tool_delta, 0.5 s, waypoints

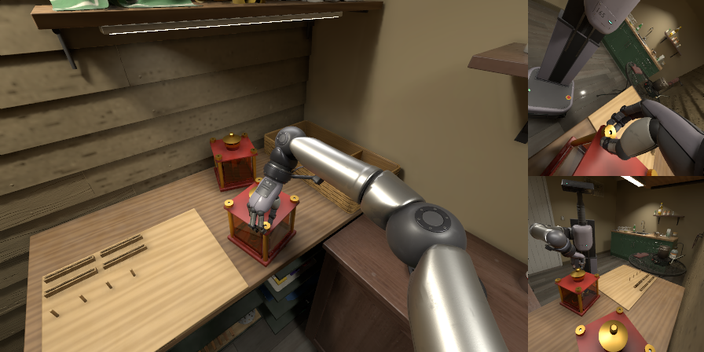R 4 436 375, 1 100 0, -68 1 -73, 16, tips 13 24 104, 20 53 105, 5 54 105, -9 34 51. Base. Camera 593, 0 61 79, 100 0 0

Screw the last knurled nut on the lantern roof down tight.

R499500500500501634485t501512497i499494498m500494498r500501498 B500500500
